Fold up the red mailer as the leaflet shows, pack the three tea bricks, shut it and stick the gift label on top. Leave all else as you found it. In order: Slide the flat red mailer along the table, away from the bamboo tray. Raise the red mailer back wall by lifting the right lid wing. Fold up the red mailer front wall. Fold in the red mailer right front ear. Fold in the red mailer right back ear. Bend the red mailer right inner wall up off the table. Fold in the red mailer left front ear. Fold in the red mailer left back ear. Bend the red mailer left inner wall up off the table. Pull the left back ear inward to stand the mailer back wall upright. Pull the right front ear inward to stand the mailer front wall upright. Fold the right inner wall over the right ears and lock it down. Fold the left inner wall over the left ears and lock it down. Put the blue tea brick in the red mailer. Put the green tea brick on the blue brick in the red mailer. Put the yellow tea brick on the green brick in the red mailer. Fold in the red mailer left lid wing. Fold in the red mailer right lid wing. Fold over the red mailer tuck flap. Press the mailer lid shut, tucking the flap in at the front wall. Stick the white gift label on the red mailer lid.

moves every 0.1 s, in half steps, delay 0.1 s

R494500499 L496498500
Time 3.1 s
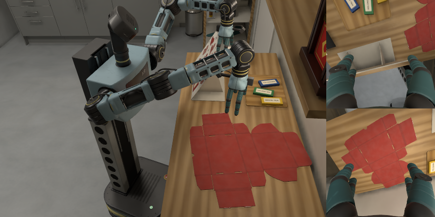C541 R560682462500600500543500590112t519434631i519566631m481566631r481434631e487652455 L567684570500600500457500410112t519566631i519434631m481434631r481566631e501635608

B499496503
B495487510
B489474521
B484461530
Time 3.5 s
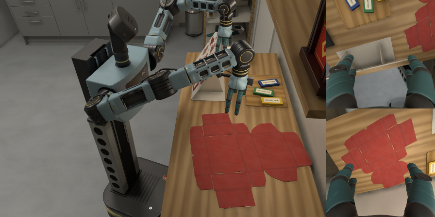C541 R559682462499600500541501591112t519434631i519566631m481566631r481434631e485652454 L563685571499600500460499408112t519566631i519434631m481434631r481566631e494635606

B481451538
B479444543
B478440547
B478440547
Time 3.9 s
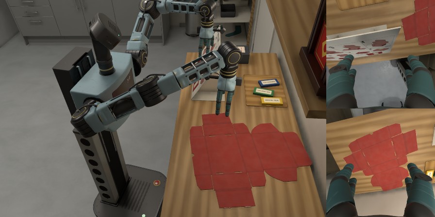C541 R545681460500600500529500596112t519434631i519566631m481566631r481434631e475652444 L536683568500600500471500404112t519566631i519434631m481434631r481566631e465635596

B480444544
L500500500 B482450538
B485460531
B489472522
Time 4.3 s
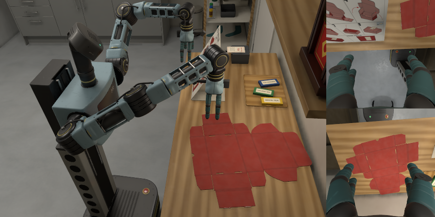C541 R535682457500600500518500598112t519434631i519566631m481566631r481434631e467652433 L514684563500600500482500402112t519566631i519434631m481434631r481566631e440635583

B494485512
hold
hold
hold
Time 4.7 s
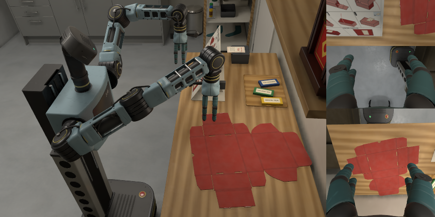C541 R534682457500600500516500599112t519434631i519566631m481566631r481434631e466652431 L511684563500600500484500401112t519566631i519434631m481434631r481566631e436635580

hold
hold
hold
hold
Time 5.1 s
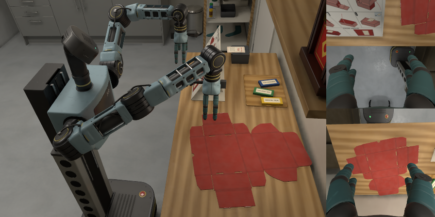C541 R533682457500600500516500599112t519434631i519566631m481566631r481434631e466652431 L510684563500600500484500401112t519566631i519434631m481434631r481566631e436635581

hold
hold
hold
hold
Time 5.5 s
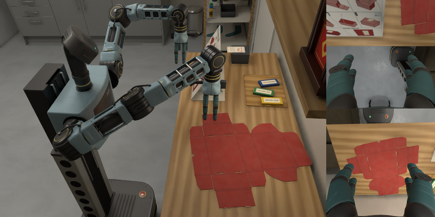C541 R534682457500600500516500599112t519434631i519566631m481566631r481434631e466652431 L510684563500600500484500401112t519566631i519434631m481434631r481566631e436635581

hold
E490501
E464503
E432505
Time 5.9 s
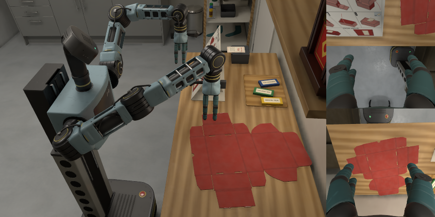C541 R534682457500600500516500599112t519434631i519566631m481566631r481434631e466652431 L510684563500600500484500401112t519566631i519434631m481434631r481566631e436635581

E404507
E395508
E406507
E437505
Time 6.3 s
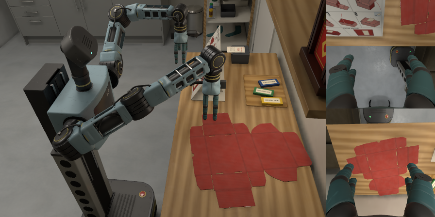C541 R534682457500600500516500599112t519434631i519566631m481566631r481434631e466652431 L510684563500600500484500401112t519566631i519434631m481434631r481566631e436635581

hold
hold
hold
hold
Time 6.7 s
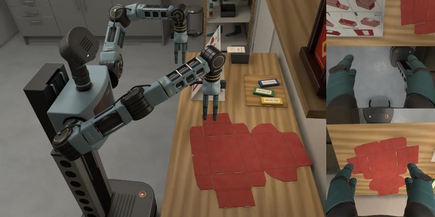C541 R534682457500600500516500599112t519434631i519566631m481566631r481434631e466652431 L510684563500600500484500401112t519566631i519434631m481434631r481566631e436635581

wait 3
L499500494498498498500
L504504485489496494500
L509510468476490490500e494512511
L518514448461484482500e488520516
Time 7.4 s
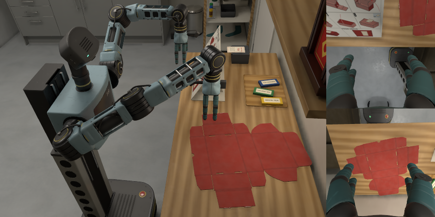C541 R534682457500600500516500599112t519434631i519566631m481566631r481434631e466652431 L511685561503600494486495401112t519566631i519434631m481434631r481566631e435636582

Re500502500 L526512425444476477500e483528521
L537502403425466474500e480542530
Re501500494 L546484385408456472500e479552534
L552460374391446477500e479566536
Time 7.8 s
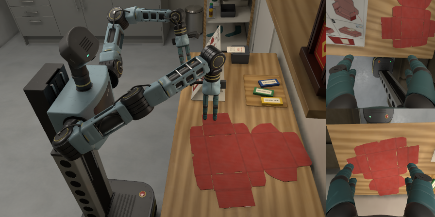C541 R534682457500600500516500599112t519434631i519566631m481566631r481434631e465652432 L518686545520589459500458409112t519566631i519434631m481434631r481566631e432642586

Re501500496 L558432373376438484500e484574537
L564406382360432496500e492584536
Re501500496 L567390402350426512500e501590532
L569390426343426530500e512594526
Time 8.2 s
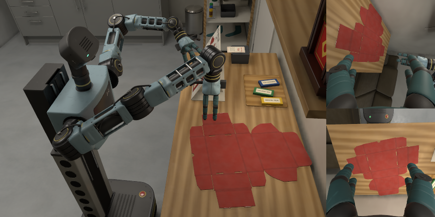C541 R534682457500600500516500599112t519434631i519566631m481566631r481434631e466652432 L529671524548539422523408468112t519566631i519434631m481434631r481566631e430654592

Re499502496 L567406451342428550500e526594520
L564442467347432569500
L556488473356438586500
L545536464374444597500
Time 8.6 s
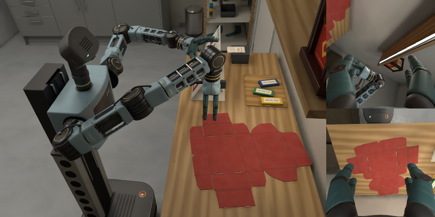C541 R534682457500600500516500599112t519434631i519566631m481566631r481434631e466652431 L541658518575493434547436561112t519566631i519434631m481434631r481566631e435668594

L525578451395450604500
L500612439422456606500e578558479
Re498502500 L468632430448462606500e575532476
R493500497 L439638427472468600500e572510472
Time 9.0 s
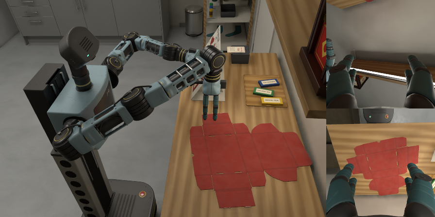C541 R534682457500600500516500599112t519434631i519566631m481566631r481434631e466652430 L544675510589515457542508590112t519566631i519434631m481434631r481566631e447678591

L416634433493474592500e572498472
L403622449508478584500e564492469
L398606468520482572500e556488471
L402584483524486559500e548486472
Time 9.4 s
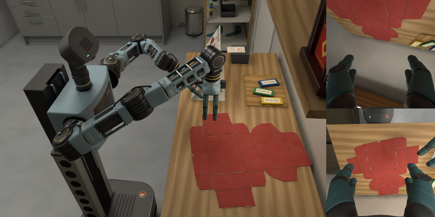C541 R534682457500600500516500599112t519434631i519566631m481566631r481434631e466652431 L529697500576557469520525595112t519566631i519434631m481434631r481566631e457677587

L416564495526488546500e539484476
Re499502504 L436544502524492535500e531486481
L456528505518494521500e520490487
L476514504
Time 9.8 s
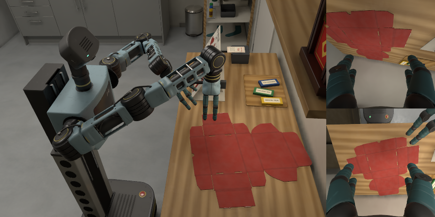C541 R534682457500600500516500599112t519434631i519566631m481566631r481434631e466652431 L517707501563576482509515598112t519566631i519434631m481434631r481566631e463675583

hold
L496500499
L498498498500500502500
hold
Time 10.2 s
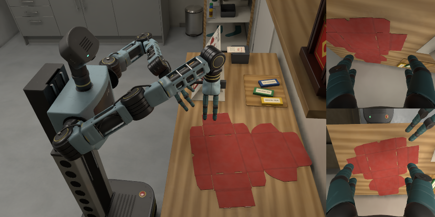C541 R534682457500600500516500599112t519434631i519566631m481566631r481434631e466652431 L515708501561577484508514599112t519566631i519434631m481434631r481566631e463675583

L498498498
hold
R496502503504496499500
R500508512510486498500
R506514525520472497500
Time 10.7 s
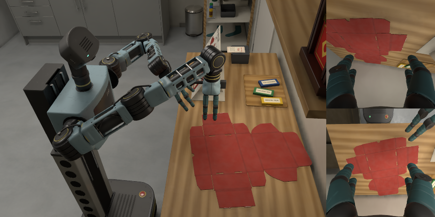C541 R534682458500600502514498599112t519434631i519566631m481566631r481434631e466652431 L515708501561578484508514599112t519566631i519434631m481434631r481566631e463675583

R513520542531458493500
R518524560543446489500
R520522576556436481500
R523514590567428473500e516516459
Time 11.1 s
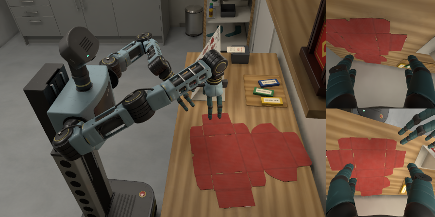C541 R537686468501597524484477596112t519434631i519566631m481566631r481434631e468654428 L515708501561578484508514599112t519566631i519434631m481434631r481566631e463675583

R524500599577424461500e515518457
R529482603585428450500e514524461
R534460600593436436500e514532451
R542438584597452425500e519536442
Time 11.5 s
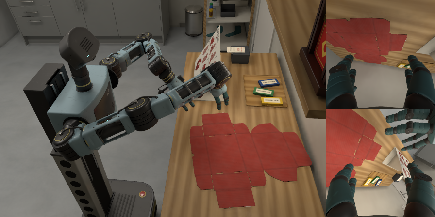C541 R542684486504575566439450561112t519434631i519566631m481566631r481434631e470658421 L515708501561578484508514599112t519566631i519434631m481434631r481566631e463675583

R554420560598472415500e516540435
R570410529593496410500e513544433
R584410490583520410500e509548432
R598424452569544414500e507552432
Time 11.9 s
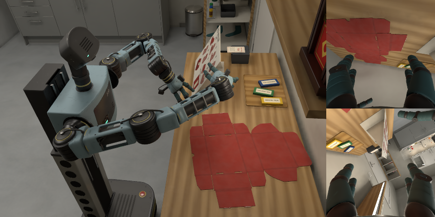C541 R554669495521524595411465529112t519434631i519566631m481566631r481434631e472664410 L516708501561578484508514599112t519566631i519434631m481434631r481566631e463675583

R608450416551566425500e503556431
R613486384529582443500e497554432
R605528363504588463500e493552434
R589572352483588484500
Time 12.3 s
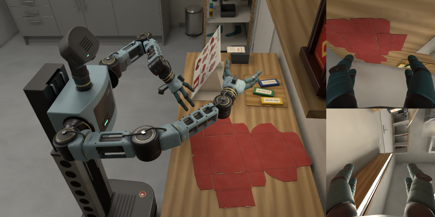C541 R573663478560489579420490559112t519434631i519566631m481566631r481434631e472672398 L516708501561578484508514599112t519566631i519434631m481434631r481566631e463675583

R570612347465582508500e486554437 Le504502499
R548638344456574531500e482546442
R520648349459562557500e481532448
R495638357471550574500e483522456
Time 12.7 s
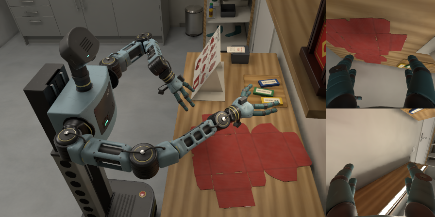C541 R584684452588512545454499589112t519434631i519566631m481566631r481434631e469680388 L516708501561578484508514599112t519566631i519434631m481434631r481566631e463675583

R471616369483542580500e484510462
R453598386490534579500e485502468
R438578407493526572500e487496472
R433564426496520565500e491496479
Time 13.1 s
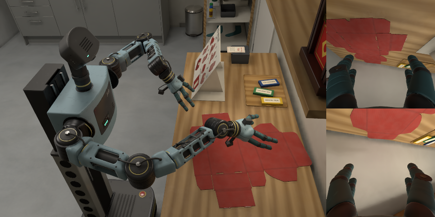C541 R579703431581553524477491597112t519434631i519566631m481566631r481434631e466682381 L515708501561578484508514599112t519566631i519434631m481434631r481566631e463675583

R432550444497512555500e491496481
R438538457499508547500e494498487
R449526470500504535500e496500490
R465516481500502524500
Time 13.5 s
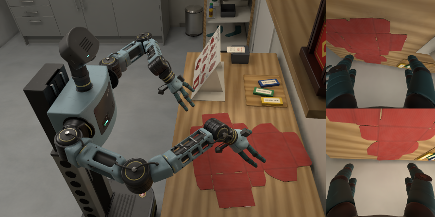C541 R568712423565574519486487598112t519434631i519566631m481566631r481434631e465682377 L515708501561578484508514599112t519566631i519434631m481434631r481566631e463675583

R478508491
hold
R496500499
R498498498
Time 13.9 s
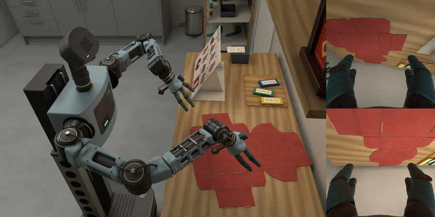C541 R566713422561577519487486598112t519434631i519566631m481566631r481434631e464682377 L515708501561578484508514599112t519566631i519434631m481434631r481566631e463675583

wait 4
R496498499
R494498499
hold
R496498499
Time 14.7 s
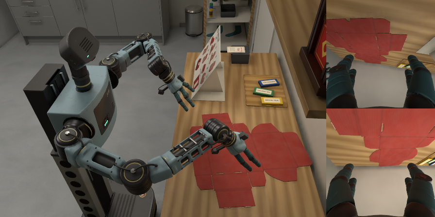C541 R565713422561577519487486598112t519434631i519566631m481566631r481434631e464682377 L515708501561578484508514599112t519566631i519434631m481434631r481566631e463675583

hold
hold
R502510498t500508500i500492500m500492500r500508500 L540514496t500492500i500508500m500508500r500492500
R505522495t500512500i500488500m500488500r500512500 L580528491t500488500i500512500m500512500r500488500
R509532494t500511500i500489500m500489500r500511500 L613542488t500488500i500512500m500512500r500488500
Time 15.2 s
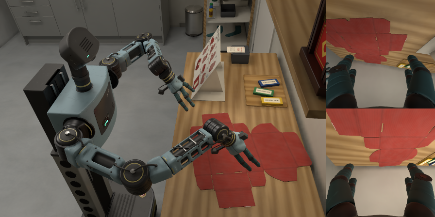C541 R565713421561577519487486598108t519438631i519562632m481562632r481438632e464682377 L519709500561578484508514599108t519562631i519437631m481437631r481563631e465676582

R511536494t500511500i500489500m500489500r500511500 L621544486t500489500i500511500m500511500r500489500
R509534494t500511500i500489500m500489500r500511500 L622544488t500489500i500511500m500511500r500489500
R507532495500500500500t500511500i500489500m500489500r500511500 L620544489t500489500i500511500m500511500r500489500e549514450
R507532495t500511500i500490500m500489500r500510500 L620544489t500489500i500511500m500511500r500489500e548514446
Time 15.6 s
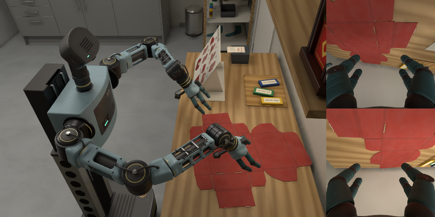C541 R568719421560577519487486598080t519453631i519549632m481549632r481451632e465685378 L539717498560578484508514599080t519547631i519451631m481451631r481549631e473679575

R509532494t500504500i500490500m500490500r500510500 L622544488t500496500i500510500m500510500r500490500e547516442
R509534494t500504500i500496500m500496500r500504500 L624544490t500496500i500504500m500504500r500496500e548516435
R507534495t500503500i500496500m500496500r500504500 L616542489t500497500i500504500m500504500r500496500
R505522495i500496499m500496499r500504499 L582526493t500493499i500509499m500509499r500491499
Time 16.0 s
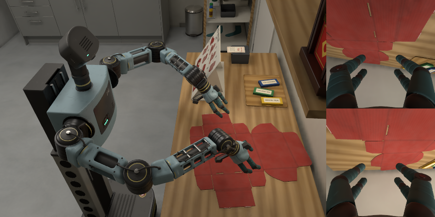C541 R570725420560578519487486598063t519460631i519540632m481540632r481460632e465687380 L561725497560578484508514599063t519540631i519460631m481461632r481540631e481681564

Rt500511499i500483498m500483498r500517498 L540512496t500498500i500502500m500502500r500498500
Rt500504499i500494499m500494499r500506499 Lt500492499i500512498m500512498r500488498
R494496501498500500500t500499500i500502500m500502500r500498500 Lt500502500i500498500m500498500r500502500
R496498501 Lt500502500
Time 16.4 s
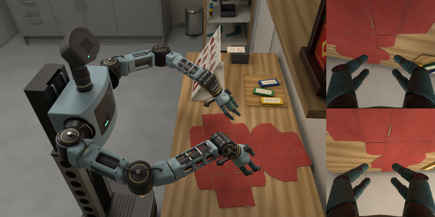C541 R570727419560577519487486598046t519467631i519530630m481530630r481470630e466688380 L568728496561578484508514599049t519533631i519468631m481468631r481532631e483682561

hold
hold
hold
hold
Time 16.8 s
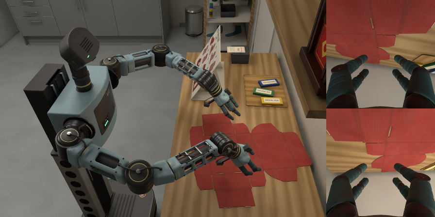C541 R570728419560578518487487598057t519463631i519537631m481537631r481463631e466688381 L568728496561578484508514599057t519537631i519464631m481464631r481536631e483682561

L496496499
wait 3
R507530495 L509530505
R519562491 L520562511
R528590487 L529588514
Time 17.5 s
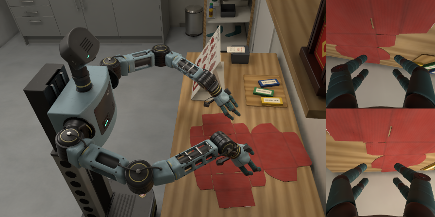C541 R571730419560578518487487598057t519463631i519537631m481537631r481463631e466689383 L569730496561578484508514599057t519537631i519464631m481464631r481536631e483684560

R532594487 L531592515
R523582490 L522580513
R511564494 L513564508
R500550498 L503548504
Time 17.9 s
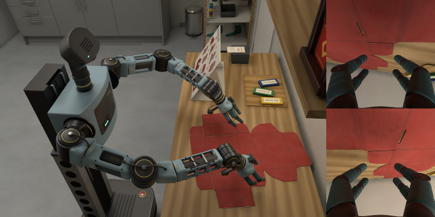C541 R577745417560578519487487598057t519463631i519537631m481537631r481463631e468694392 L574745498560578484508514599057t519537631i519464631m481464631r481536631e484690557

R494538501 L496538499
R483524505 L483522495
R469510509 L472510488
R452506506502502502500e474508439 L460504488502502500500
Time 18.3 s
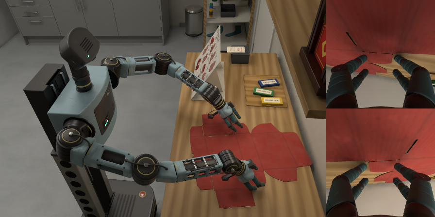C541 R576751417560578518487487598058t518463631i519537631m481537631r481463631e468696391 L574750498561578484509514599057t518537631i519464631m481464631r481536631e483692557

R439504502502504502500 L452504490
R426504496502506502500 L444504491500504500500
R414504496502506502500 L436504492498506500500
R406504495502508502500 L428502491498508502500
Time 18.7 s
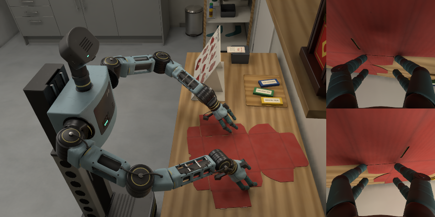C541 R566751418561578517489487599058t518463631i519537631m481537631r481463631e461697378 L566751497561577484510513599058t518538631i519464631m481464631r481536631e481692562

R400504494502508502500t502501500 L424502492498508502500t501499500e477494536
R398504494502508502500 L420504493498508502500e477494534
R393504493502508502500 L418504491498508502500
R392506493502508502500 L416504491498508502500t501499500
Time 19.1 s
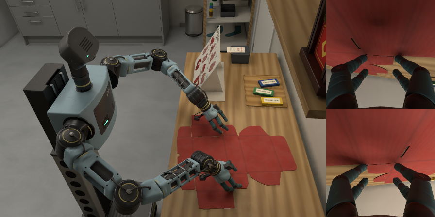C541 R550750416562577514494487599058t519463631i519537631m481537631r481463631e452698365 L553750495560577481515513598058t518538631i519464631m481464631r481536631e477691568

R392506493502508502500 L415504489498508502500
R393506493503508504500 L418504491498508502500t502499501
R396506495503508504500 L419504491498508500500
R402506496502508502500 L422504492498508500500t502498501
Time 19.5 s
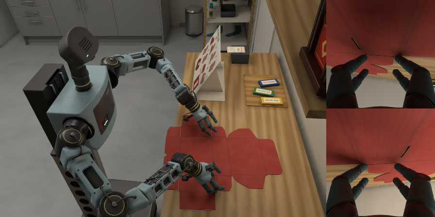C541 R533750415562577511498487599057t519463631i519537631m481537631r481463631e441699357 L540750494559577478520513597058t518538631i519464631m481464631r481536631e472691573

R408504497502508502500 L426504492498508502500
R416504495502508502500 L434506491t501498500
R426504496e464488477 L442506491498504502500
R451504498502504502500e477490485 L461506494
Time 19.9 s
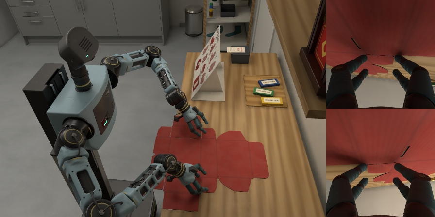C541 R518750414563577508502487599057t519463631i519537631m481537631r481463631e433698352 L528750493558577475524512596058t519538632i519464631m481464631r481536631e469691576

L477504498498502502500
hold
R494504501 L496504499t501498499
Rt500500499
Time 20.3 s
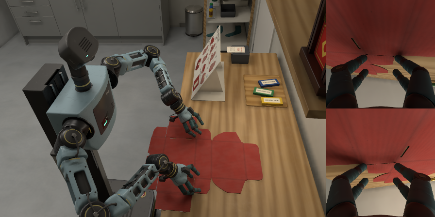C541 R514750414563577508503487599058t519463631i519537631m481537631r481463631e432697351 L525750492558578475525512596058t519537631i519464631m481464631r481536631e468691577

Rt500500499
R496500501t501500500 L496500499t501497500e502492500
R496488501t500500501e500486500 L496488499e502480500
R496470499e500470500 L496470499e502464500
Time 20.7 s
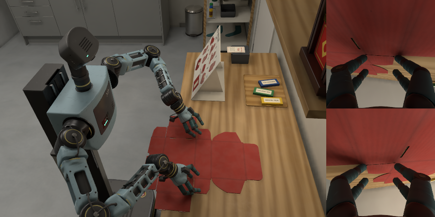C541 R513750414562578508503487599058t519462630i519537631m481537631r481463631e432696351 L525750492558578475525513596057t519537631i519464631m481464631r481536631e469690577

R498450498e500456500 L498448500t500499500e500454500
R498436498e502446500 L498436500t499501500e500446502
R498442500e502448502 L498442500t499502500e500450500
R498444500e502448502 L498444500e500448500
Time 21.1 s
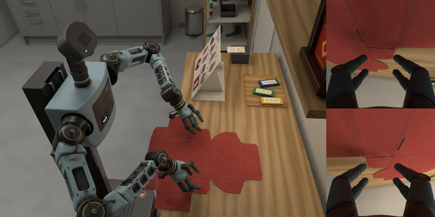C541 R513742414562578508504486599058t519463631i519537631m481537631r481463631e431688350 L524742492557578474525513596056t519535631i519464631m481464631r481536631e469682577

R498448500e502450502 L498448500e500448498
R498446500e502448502 L498446500e502448500
R498450500e502452502 L498452500e502452498
R498456500e502454502 L498456500e502454498
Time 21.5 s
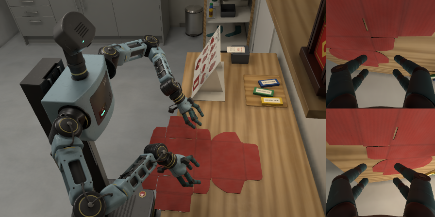C541 R513733414562578508504486599058t518463631i519537631m481537631r481463631e431679350 L525733492557578474525513596057t519537631i519464631m481464631r481536631e468673577

R498470500e503462504 L498470500e501460496
R498484500 L498484500
hold
hold
